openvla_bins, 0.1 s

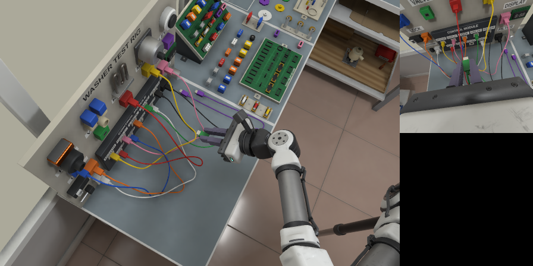R 19 6 892, -78 -12 61, 43 -82 39, 16. Camera 1095, 9 -39 -92

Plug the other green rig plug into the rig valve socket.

120 141 119 128 128 128 0
